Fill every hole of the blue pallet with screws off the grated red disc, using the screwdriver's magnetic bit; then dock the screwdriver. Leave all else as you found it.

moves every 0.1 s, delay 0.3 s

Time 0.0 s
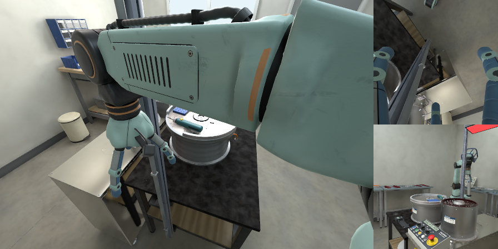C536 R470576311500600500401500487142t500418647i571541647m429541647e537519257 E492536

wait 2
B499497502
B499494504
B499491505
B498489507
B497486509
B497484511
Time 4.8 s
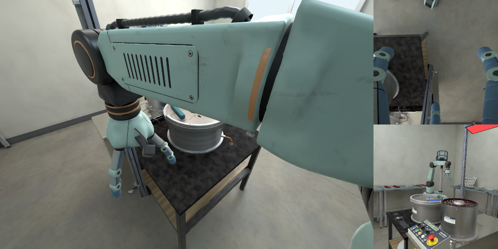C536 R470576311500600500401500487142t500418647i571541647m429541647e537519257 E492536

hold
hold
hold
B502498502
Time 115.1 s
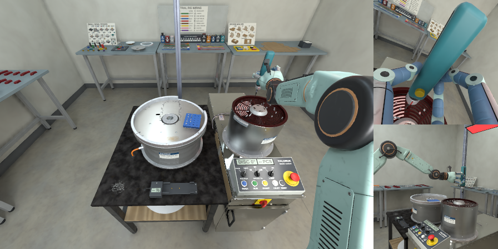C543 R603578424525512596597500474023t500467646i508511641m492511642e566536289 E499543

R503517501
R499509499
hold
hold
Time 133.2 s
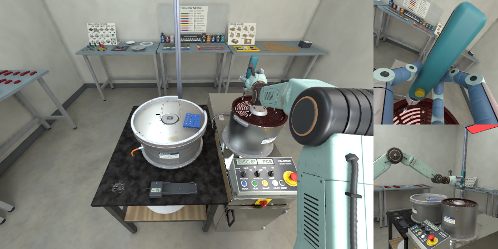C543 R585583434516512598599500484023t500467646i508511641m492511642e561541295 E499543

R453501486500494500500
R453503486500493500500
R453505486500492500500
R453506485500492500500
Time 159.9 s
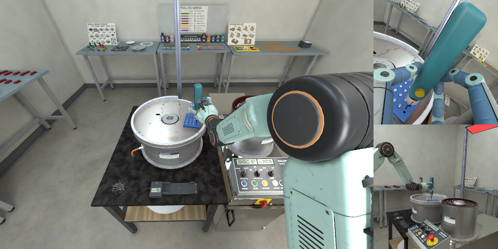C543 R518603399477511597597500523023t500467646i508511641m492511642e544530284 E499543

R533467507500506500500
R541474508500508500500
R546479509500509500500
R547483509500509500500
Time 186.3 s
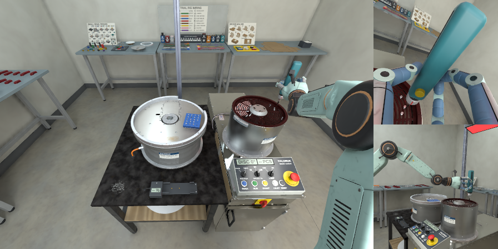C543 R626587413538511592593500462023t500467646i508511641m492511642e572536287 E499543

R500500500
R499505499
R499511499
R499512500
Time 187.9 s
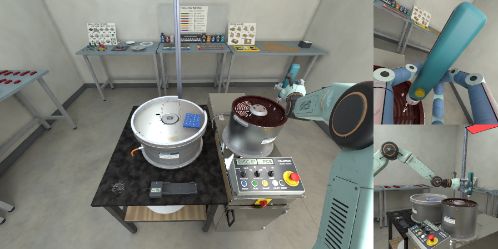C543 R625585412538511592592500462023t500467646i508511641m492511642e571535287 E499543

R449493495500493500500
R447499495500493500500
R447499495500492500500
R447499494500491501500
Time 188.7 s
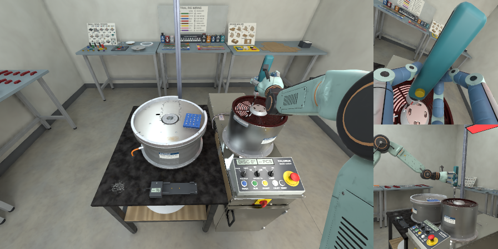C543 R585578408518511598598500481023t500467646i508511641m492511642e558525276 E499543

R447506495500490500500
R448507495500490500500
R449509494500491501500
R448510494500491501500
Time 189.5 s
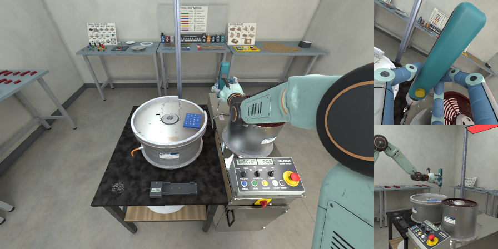C543 R538584404492511599600500508023t500467646i508511641m492511642e549524274 E499543

R474531497500495500500
R487527499
R496519499
R500509499
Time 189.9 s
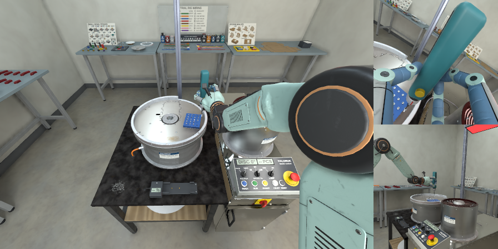C543 R521594402482511598598500518023t500467646i508511641m492511642e545528280 E499543

hold
hold
R498500501
R495502501
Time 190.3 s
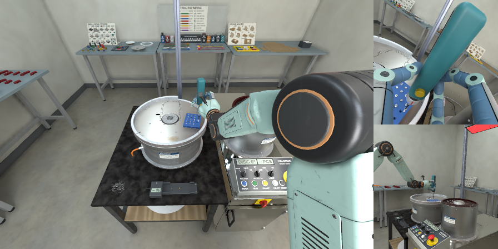C543 R520600402481511598598500519023t500467646i508511641m492511642e544530283 E499543

R495503500
R497504500
R499504500
R499505500
R500506500
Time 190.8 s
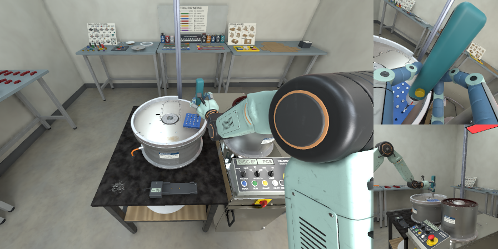C543 R518601403481511598598500519023t500467646i508511641m492511642e543531284 E499543

R500507500
R500506500
R500504499
R502502499
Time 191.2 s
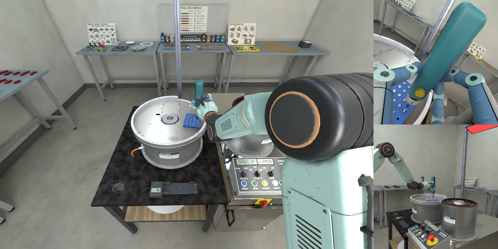C543 R518603403481511598598500519023t500467646i508511641m492511642e543532286 E499543

R504501500
R507500501
R509500501
R510499500
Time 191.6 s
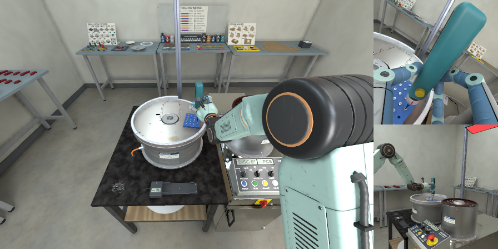C543 R519605403481511598598500519023t500467646i508511641m492511642e543533287 E499543

R510495500
R511486501
R513477503500502500500
R519467504500504500500
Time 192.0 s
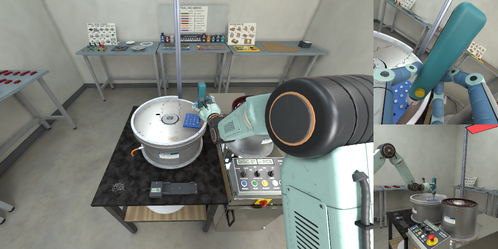C543 R522605403481511598598500519023t500467646i508511641m492511642e544532286 E499543

R525463505500505500500
R535466507500506501500
R542474509500508501500
R546479510500509500500
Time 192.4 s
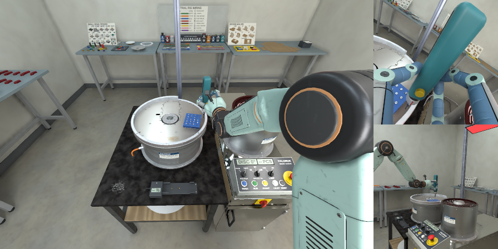C543 R529594404485511598599500515023t500467646i508511641m492511642e548527280 E499543

R547484510500509500500
R549486510501509500500
R548489510500509500500
R549491510500509500500
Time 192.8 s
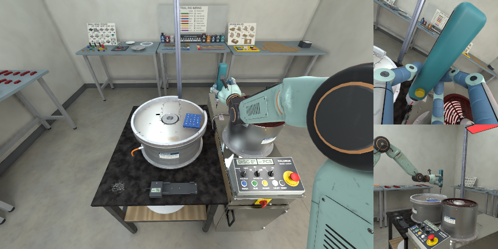C543 R548583408496512599600501504023t500467646i508511641m492511642e552525277 E499543

R549492510501509500500
R549495510500508500500
R549496511500508500500
R550498511500508500500
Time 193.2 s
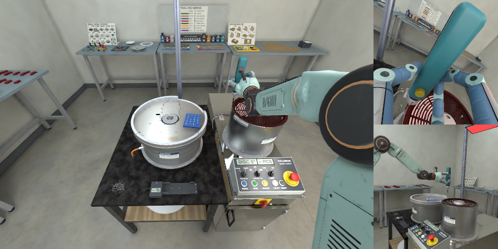C543 R570579413509511599600501491023t500467646i508511641m492511642e556527279 E499543

R550499510500508500500
R550500510500508500500
R550500510501508500500
R549500510501507500500
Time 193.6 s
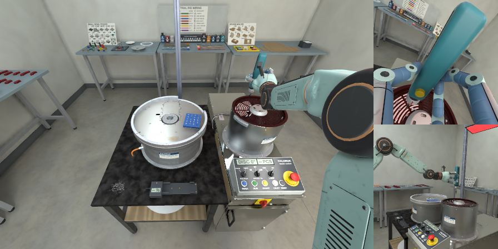C543 R592578417520512597598501480023t500467646i508511641m492511642e562530283 E499543

R548502510500507500500
R540511508500506500500
R528520506500504500500
R515521503
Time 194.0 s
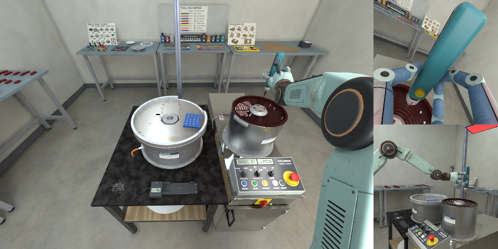C543 R614578422531512595595501469023t500467646i508511641m492511642e569537289 E499543

R505517501
R500509499
hold
hold
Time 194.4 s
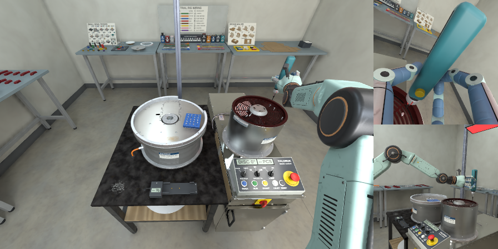C543 R625585424535512593594501465023t500467646i508511641m492511642e573542293 E499543

hold
R499505500
R499511500
R500511500
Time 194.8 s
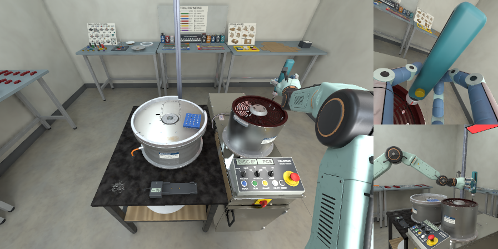C543 R625587424535512593594501465023t500467646i508511641m492511642e573543294 E499543

R500508500
R500505500
R500503500
hold
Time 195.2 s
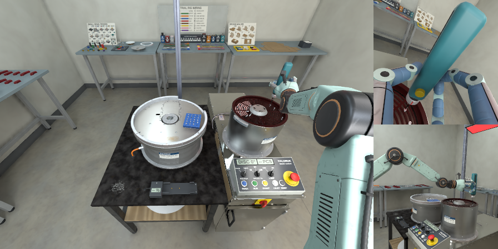C543 R625591424535512593593501465023t500467646i508511641m492511642e573544295 E499543

hold
R500498500
R500493500
R500483500
R498474499
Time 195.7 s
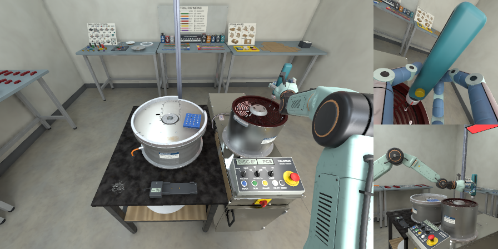C543 R625592424535512593594501465023t500467646i508511641m492511642e574545295 E499543

R487469496501499500500
R475470493500497500500
R463480490500495500500
R455493488500494500500
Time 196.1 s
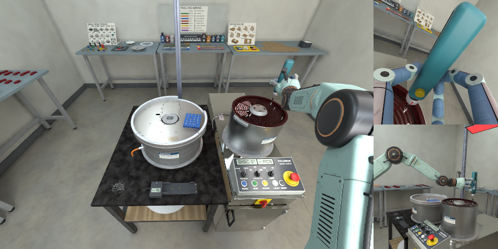C543 R624584424535511593594501465023t500467646i508511641m492511642e571540292 E499543

R452499488500494500500
R452500488500493500500
R451499487500493500500
R451499487500493500500
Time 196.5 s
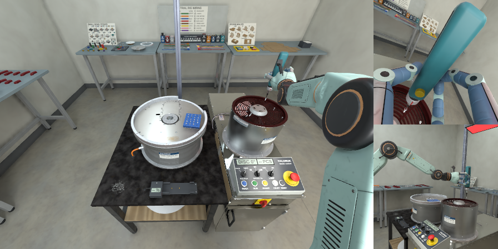C543 R607578419528511595596501472023t500467646i508511641m492511642e564532285 E499543

R451500488500492500500
R451501488500492500500
R451501488500492500500
R451502487500492500500
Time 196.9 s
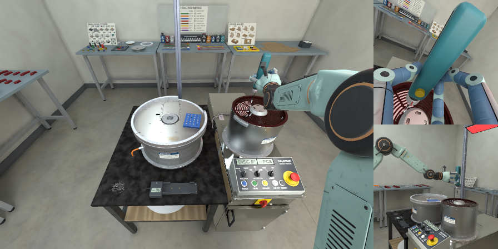C543 R585578414518511598598500482023t500467646i508511641m492511642e558527279 E499543

R452505488500491500500
R451506488500491500500
R452508488500491501500
R453509488500491501500
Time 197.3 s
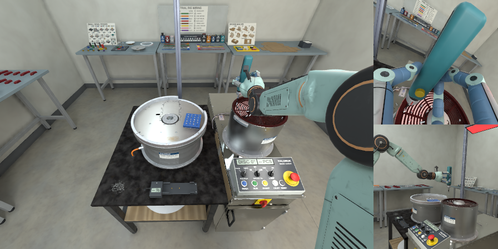C543 R564579408507511599600500493023t500467646i508511641m492511642e553524274 E499543

R453511488500491500500
R453512488500492500500
R453514488500492500500
R456516489500491500500
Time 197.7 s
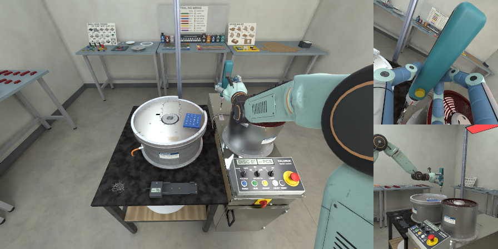C543 R543583403494511599600501506023t500467646i508511641m492511642e549523273 E499543

R467523491500493500500
R480530494500496500500
R490526498
R497518500
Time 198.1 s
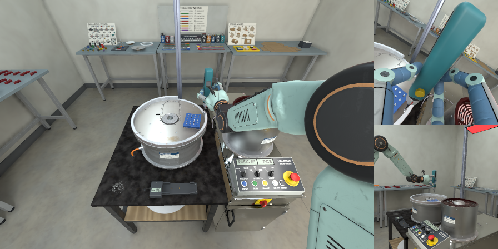C543 R523589399482511598598500518023t500467646i508511641m492511642e545525276 E499543

R500509499500499500500
hold
hold
hold
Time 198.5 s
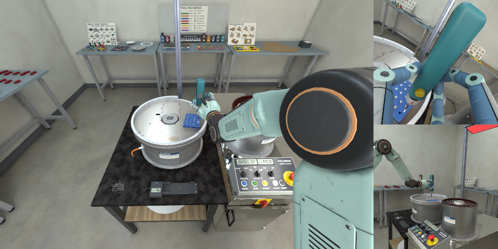C543 R519600398480511597598500520023t500467646i508511641m492511642e544528281 E499543

R498500501
R495501501
R495503501
R496504501
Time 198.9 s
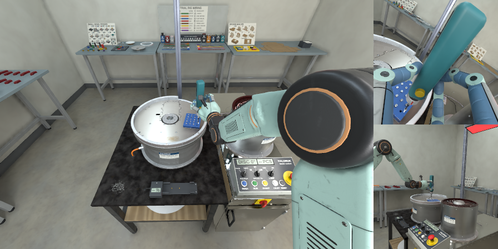C543 R519600398479511597598500521023t500467646i508511641m492511642e544528281 E499543

R498504500
R500504500
R500506500
R500507500
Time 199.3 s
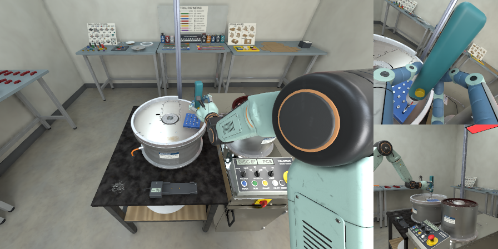C543 R517602398479511597598500521023t500467646i508511641m492511642e543529282 E499543

R500506499
R500505499
R500502498
R498500496
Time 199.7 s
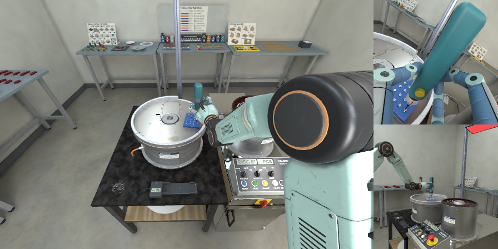C543 R517604398479511597598500521023t500467646i508511641m492511642e543531284 E499543

R497500494
R497500492
R496498491
R496496492
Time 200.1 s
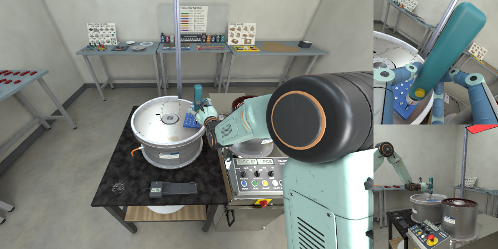C543 R516605396479511597598500521023t500467646i508511641m492511642e542531284 E499543

R496489496500499501500
R495481501500498501500
R488476507500497500500
R481475511500495500500
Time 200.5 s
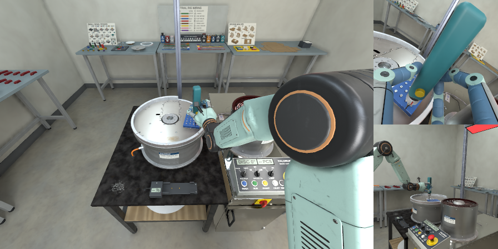C543 R515603393479511597598500521023t500467646i508511641m492511642e542529281 E499543

R477480513500495500500
R478487513500496500500
R484493509
R490495505500498500500
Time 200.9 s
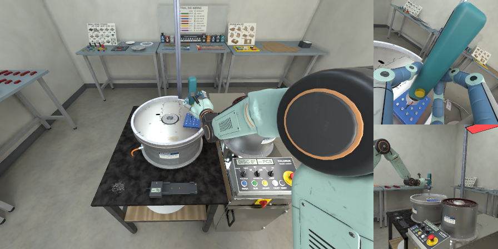C543 R507594398473511596596500527023t500467646i508511641m492511642e542527278 E499543

R496497502
R499498501
hold
hold
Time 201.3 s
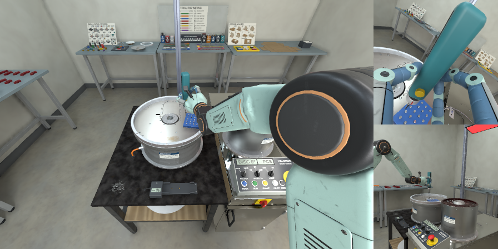C543 R502591401470512595595500530023t500467646i508511641m492511642e540528279 E499543

R494498498501499500500
R486495495501497500500
R474492491500495499500
R464489487500493498500
R458488484499491497500
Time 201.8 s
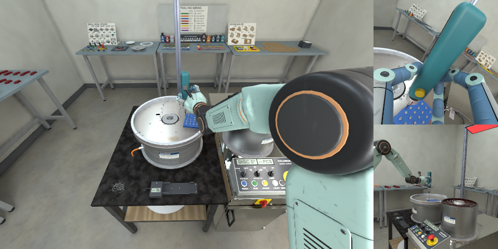C543 R500591400469511595595500531023t500467646i508511641m492511642e540528279 E499543

R455488481499490496500
R455488479499490496500
R455490477499489495500
R455494474498489493500
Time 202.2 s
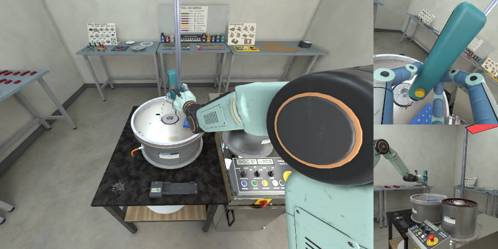C543 R484587394459513590591497542023t500467646i508511641m492511642e537526275 E499543

R457497471498489492500
R459500469497488490500
R461505468497488488500
R468510469496489487500
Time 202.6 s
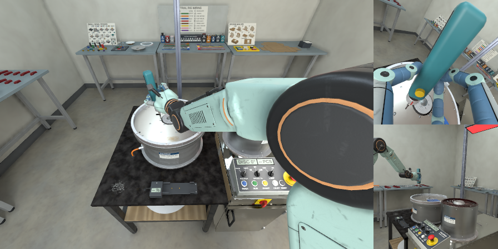C543 R464584384447519583583490555023t500467646i508511641m492511642e534523270 E499543

R474515470496489486500
R481519472496490485500
R486522473496491485500
R492525476495492484500
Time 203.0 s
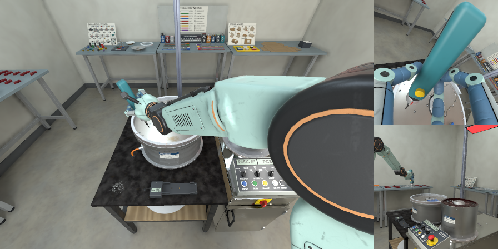C543 R448587370439534572569479569023t500467646i508511641m492511642e532522267 E499543

R497527478495492484500
R501528480495493484500
R505530481495493483500
R509531482495494483500
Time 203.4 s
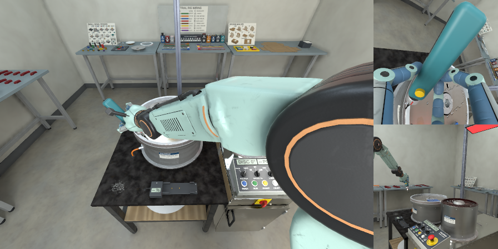C543 R443598359441553561553469579023t500467646i508511641m492511642e531522266 E499543

R513532484494495484500
R516532485494495483500
R519532487494495483500
R522532488494495483500
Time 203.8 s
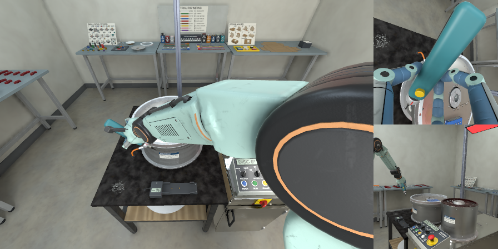C543 R446612351451571551537464586023t500467646i508511641m492511642e528523267 E499543

R525533488494496483500
R527533489494496483500
R529532490493497484500
R532534490493497484500
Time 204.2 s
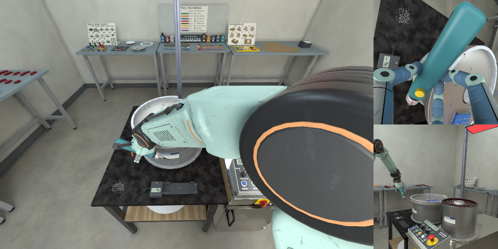C543 R456627345468586541520464591023t500467646i508511641m492511642e526525270 E499543

R533535490493497484500
R533536490493498484500
R532536491493498485500
R528536492494498488500
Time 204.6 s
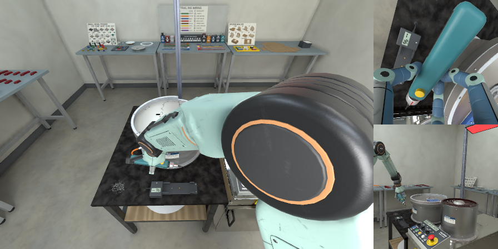C543 R470643340488595530507470595023t500467646i508511642m492511642e523529275 E499543

R522535493495499491500
R513527495497500494500
R506519497
R502508499
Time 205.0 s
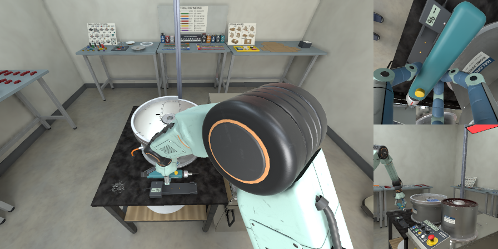C543 R483659336507598521499479598023t500467646i508511642m492511642e519536281 E499543

R501502499
hold
hold
R501500501497500500500
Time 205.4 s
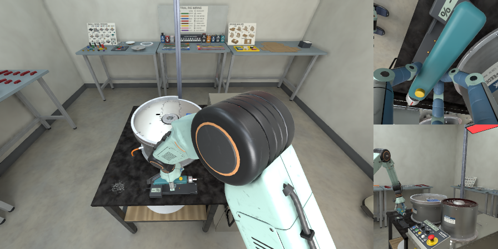C543 R486666335510598519498481598023t500467646i508511642m492511642e517538284 E499543

R503503502494500500500
R507507503493500500500
R509510504493500500500
R513514505493500500500
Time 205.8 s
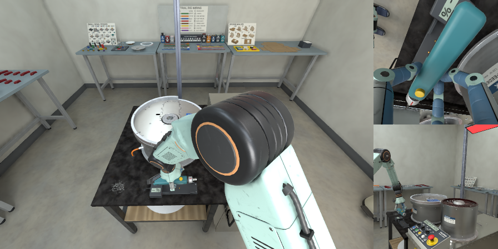C543 R486666335510598516498484599023t500467646i508511642m492511642e517539285 E499543

R515518506493500500500
R514523506493501501500
R511526505494501501500
R507526503495500500500
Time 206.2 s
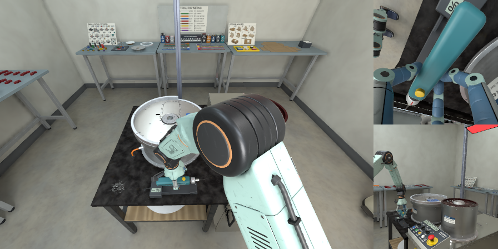C543 R491672337510599506498494600023t500467646i508511642m492511642e518545291 E499543

R504525501
R501521500499500500500
R500516499
R500510499
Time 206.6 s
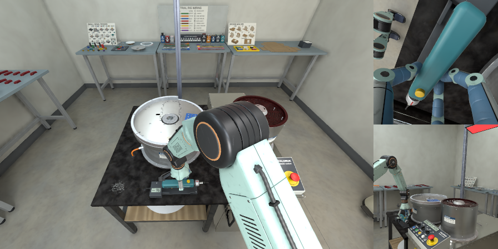C543 R495683338510599497499503600023t500467646i508511642m492511642e518553298 E499543

R500506500
R500502500
R500500500
hold
